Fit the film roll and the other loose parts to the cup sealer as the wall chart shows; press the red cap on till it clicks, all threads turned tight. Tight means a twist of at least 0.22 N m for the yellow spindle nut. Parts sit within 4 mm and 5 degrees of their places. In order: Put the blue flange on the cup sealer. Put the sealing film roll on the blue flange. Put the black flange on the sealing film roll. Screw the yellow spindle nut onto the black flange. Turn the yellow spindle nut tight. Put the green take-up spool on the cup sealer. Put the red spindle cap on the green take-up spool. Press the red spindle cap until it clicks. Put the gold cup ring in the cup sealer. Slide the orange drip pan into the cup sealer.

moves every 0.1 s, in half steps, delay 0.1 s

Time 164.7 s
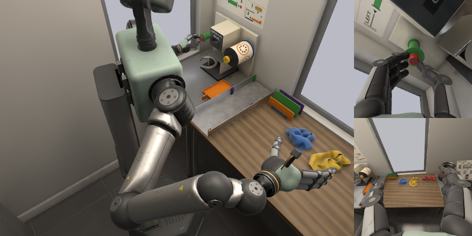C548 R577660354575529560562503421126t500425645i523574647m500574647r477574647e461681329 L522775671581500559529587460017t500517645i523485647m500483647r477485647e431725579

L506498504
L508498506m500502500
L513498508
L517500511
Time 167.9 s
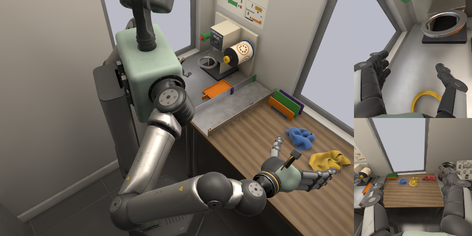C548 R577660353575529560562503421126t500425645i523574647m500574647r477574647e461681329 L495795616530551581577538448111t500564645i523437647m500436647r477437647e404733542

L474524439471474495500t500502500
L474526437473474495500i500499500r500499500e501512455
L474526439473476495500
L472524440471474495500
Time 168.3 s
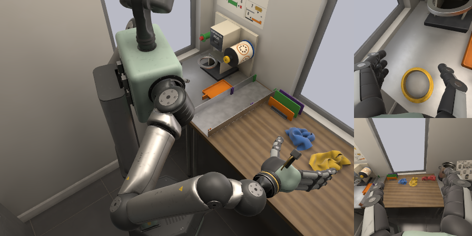C548 R577660353575529560562503421126t500425645i523574647m500574647r477574647e461681329 L489801602517566573587524457114t500567645i523435646m500435647r477435646e404735532

L474522445473476495500
L480518456480480497500
L486512471487486498500
L493506487
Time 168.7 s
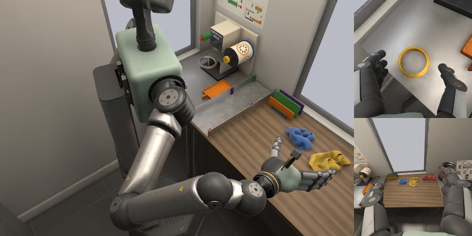C548 R577660353575529560562503421126t500425645i523574647m500574647r477574647e461681329 L484805591508577563594515469115t500567645i523435646m500435647r477435646e405737524

hold
L501502504498500501500
hold
hold
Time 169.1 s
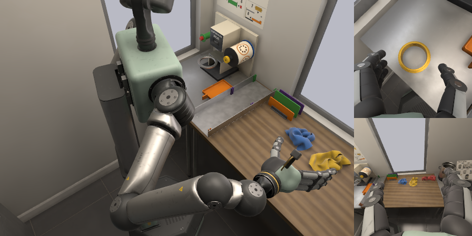C548 R577660353575529560562503421126t500425645i523574647m500574647r477574647e461681329 L484806590507579561594514470115t500567645i523435646m500435647r477435646e405737524

hold
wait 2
L499502504
hold
hold
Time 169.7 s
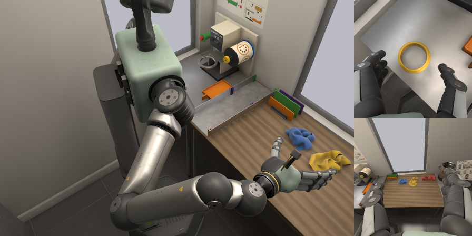C548 R577660353575529560562503421126t500425645i523574647m500574647r477574647e461681329 L484806590507579561594514470115t500567645i523435646m500435647r477435646e405737524

L502518516
L504538530e507504514
L508548540
L508550542t500498500i500502500m500501500r500503500
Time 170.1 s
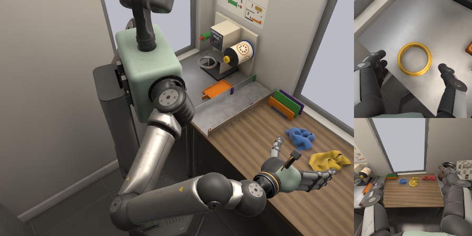C548 R577660353575529560562503421126t500425645i523574647m500574647r477574647e461681329 L484811594507579561594514470115t500567645i523435646m500435647r477435646e407738526

L504546537t500494500i500506500m500505500r500506500
L504538528t500491500i500509500m500508500r500509500
L503520516t500490500i500511500m500510500r500510500
L500506506t500492500i500511500m500511500r500511500
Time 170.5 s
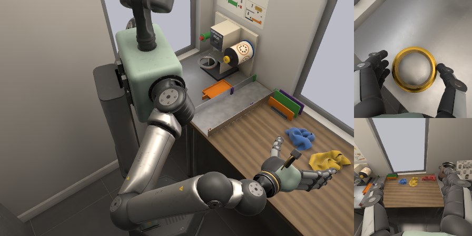C548 R577660353575529560562503421126t500425645i523574647m500574647r477574647e461681329 L486820601507579561594514470102t500561645i523442646m500441647r477442646e411740527

Lt500505500i500506501m500510500r500502501
Li500506500m500505500r500501501
Lt500501500i500501500m500499500r500502501
Lt500486501i500506500m500504500r500509501
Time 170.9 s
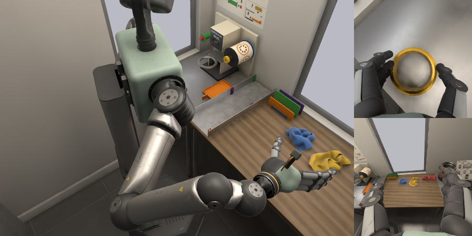C548 R577660353575529560562503421126t500425645i523574647m500574647r477574647e461681329 L485820601507579561594514470096t500564645i523451647m500451647r477444646e411740527

Lt500472501i500511500m500511500r500515501
Lt500465498i500516499m500516499r500521500
Lt500469498r500520500
L498502501t500468496i500511499m500521498r500525499
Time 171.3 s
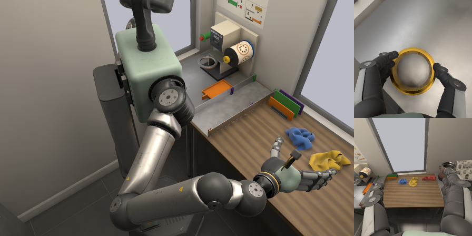C548 R577660353575529560562503421126t500425645i523574647m500574647r477574647e461681329 L486820601508579561595514470084t500553646i523465646m500451647r477444646e411740527

L499486503500502500500t500471497m500521498e490494508
L504464505t500476498i500501500m500517499r500522500e486490514
L516438516500506500500t500483499i500496500m500514499r500519500e486490520
L529420524500512500500t500489500i500493501m500511500r500516500e490490527
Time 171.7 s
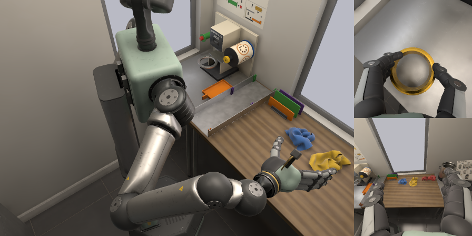C548 R577660353575529560562503421126t500425645i523574647m500574647r477574647e461681329 L487813602509579561594513468084t500553645i523469646m500451647r477444646e408739529

L542420534501518502500t500492500i500492501m500509500r500514500e497494529
L551426542500520500500t500494501i500493501m500507500r500512501e509500525
L556426546500520500500t500495500i500495500r500511500
L556430544500520500500t500495501i500496500m500505500r500510501
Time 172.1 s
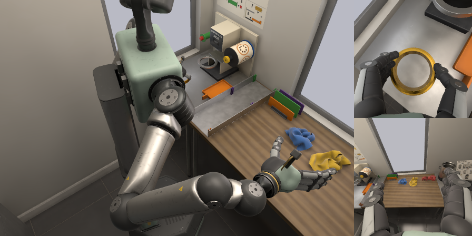C548 R577660353575529560562503421126t500425645i523574647m500574647r477574647e461681329 L496798609516579559589514457085t500555645i523461647m500453647r477445646e409738534

L559438547500522500500m500504500
L564446550500522500500r500508501
L570456554499520498500t500491501i500501500r500508500e589536507
L573470557499520498500t500488501m500504500r500509500
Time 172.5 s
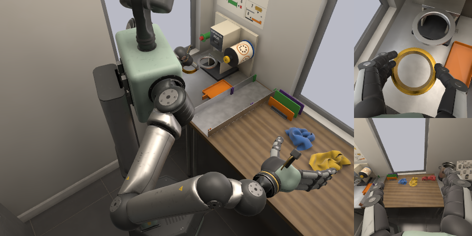C548 R577660353575529560562503421126t500425645i523574647m500574647r477574647e461681329 L510785620525579556581514443085t500557645i523459647m500454647r477446647e420744534

L578484559500520500500t500487501i500502500m500505500r500510500
L580496559500518500500
L578504559500518500500t500488500
L573510557500516500500t500489500e567488557
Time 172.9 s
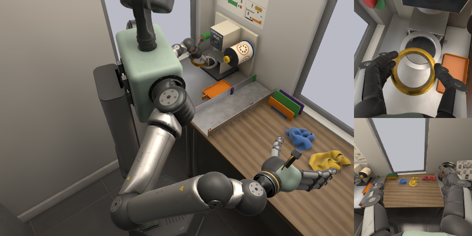C548 R577660353575529560562503421126t500425645i523574647m500574647r477574647e461681329 L529783634534579551571514431085t500556645i523460647m500454647r477446646e445748544

L558512545499512498500e547486549
L539508533501508497500e533488535
L520504514
Lt500491501
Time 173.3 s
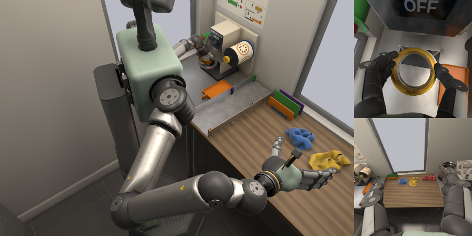C548 R578660354575529560562503421126t500425645i523574647m500574647r477574647e461681329 L540785642537579549567514427085t500556645i523460647m500454647r477446646e453745552

L496498499500500500500
L496498499i500499500
Lm500505500r500509501
hold
hold
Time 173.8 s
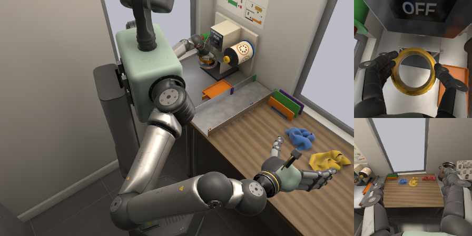C548 R577660353575529560562503421126t500425645i523574647m500574647r477574647e461681329 L539785642537579549567514427085t500556645i523460647m500454647r477446646e453745552

hold
Lt500489501i500501500m500505499r500510500
L495498498
hold
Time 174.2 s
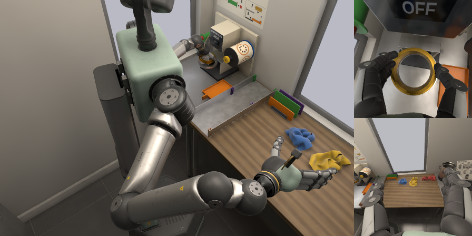C548 R577660353575529560562503421126t500425645i523574647m500574647r477574647e461681329 L539785641537579549567514427085t500556645i523460647m500453647r477446646e453746552

hold
Lt500490501
hold
L500504500498500501500t500491501i500499500
L502518499494500502500m500505500
L502528499494500502500r500509501
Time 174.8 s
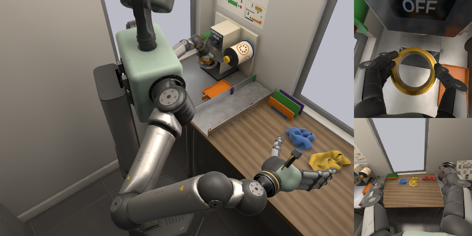C548 R577660353575529560562503421126t500425645i523574647m500574647r477574647e461681329 L539786641537579548567513427085t500556645i523460647m500454646r477446646e454745552

L500530500496500501500m500504500
L498522501
Lm500505500
Lt500490500r500510500
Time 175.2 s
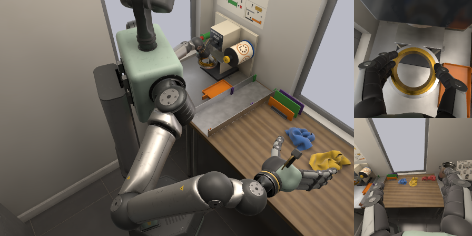C548 R577660353575529560562503421126t500425645i523574647m500574647r477574647e461681329 L540792641536581546567512426085t500556645i523460647m500453646r477446646e454745552

hold
Li500501500
Lt500491501i500499500m500504500r500505500
Lt500497503i500490502m500496502r500497501
Lt500507503i500478502m500486502r500472496
Lt500518500i500475500m500476500r500462489
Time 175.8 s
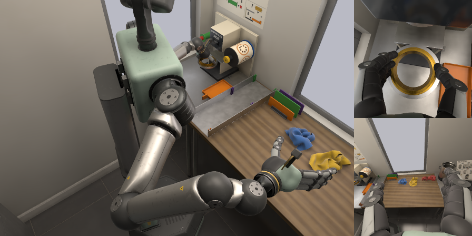C548 R577660353575529560562503421126t500425645i523574647m500574647r477574647e461681329 L540791641536581546566512426087t500556646i523454648m500451648r477442646e454745552

Lt500518499i500477498m500482499r500466487
L498502501t500512498r500480489
Lt500506499i500492499m500494499r500491494
Lt500504498m500495499r500493494
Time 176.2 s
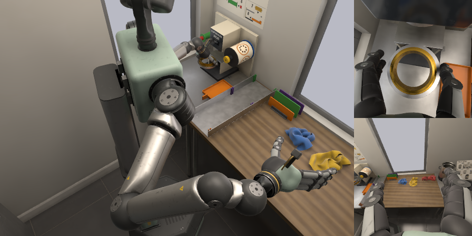C548 R577660353575529560562503421126t500425645i523574647m500574647r477574647e461681329 L540792641536581546567512426125t500573646i523428647m500430647r477403634e454745552

Lt500502499
L492486496
L483464487
L474440488500498500500t500497500i500504500m500504500
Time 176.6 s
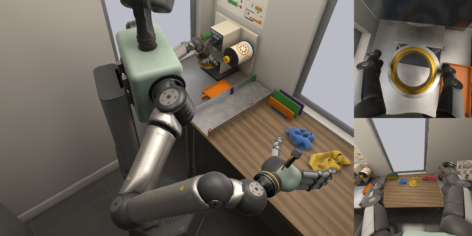C548 R577660353575529560562503421126t500425645i523574647m500574647r477574647e461681329 L539790641536581546567512426126t500575645i523425647m500426647r477398629e454746551

L469424496t500493500i500508500m500507500
L466418512t500490500i500510499m500510500
L468422530t500489500i500510499m500510500e549498502
L472426548t500491500i500510500m500510500e562488519
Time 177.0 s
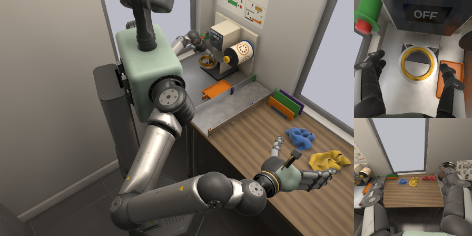C548 R577660353575529560562503421126t500425645i523574647m500574647r477574647e461681329 L532773641536581547567512427114t500567645i523436647m500435647r477398629e460747548

L474434558t500492500i500510500m500510500e566480530
L476440559t500494500i500510500m500511500e559476536
L481444555499498498500t500494500i500511500m500511500
L491458539499496498500t500493499i500511500m500511500
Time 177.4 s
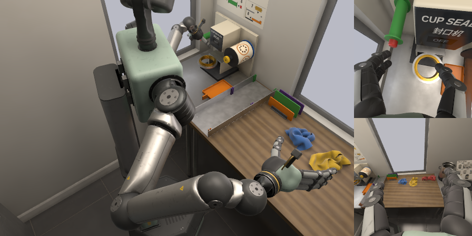C548 R577660353575529560562503421126t500425645i523574647m500574647r477574647e461681329 L527760653536581546567512427092t500558646i523448647m500448647r477398629e473742555

L502480512497494499500t500492499i500511500m500511500
L514508480497492499500t500492500i500511500m500512500
L526532453499492496500t500491500i500512500m500512500
L528548435499494496500t500491500i500512500m500512500
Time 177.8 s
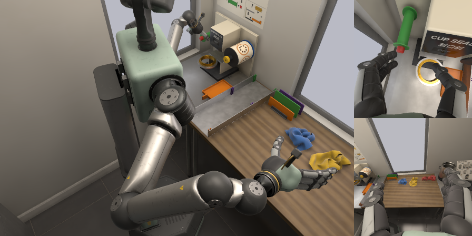C548 R577660354575529560562503421126t500425645i523574647m500574647r477574647e461681329 L529758653535581547571510430071t500550645i523461647m500462647r477398629e471743554

L530554430499494498500t500490500i500512500m500512500
L530554430499494498500t500491500i500512500m500512500
L531556432499494496500t500490500i500511500m500507500e438510486
L529556431499494496500t500489500i500505500m500506500e440506492
